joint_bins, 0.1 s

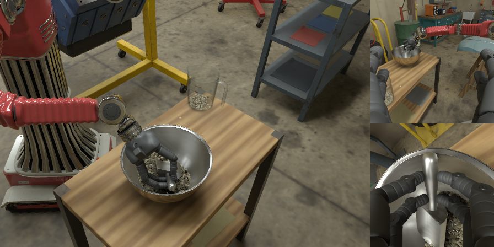R joints 13 78 -10 91 -135 54 3, 550 -695 117, 59 -41 -70, -81 -33 -49, 14, tips 19 -16 145, 18 14 145, -18 12 144, -18 -12 144. L joints 60 20 -17 91 -61 86 -132, 499 43 416, -26 -96 -7, -97 26 0, 126, tips 18 74 147, 18 -74 147, -18 -74 147, -18 74 147. Torso joints 388. Camera 513 -1221 828, 10 72 -69, 100 -8 6

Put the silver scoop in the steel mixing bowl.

128 128 128 128 128 128 128 29 128 128 128 128 128 128 128 128 128 128 127 128 128 128 128 128 128 128 128 255 128 128 128 128 128 128 128 128 128 128 128 128 128
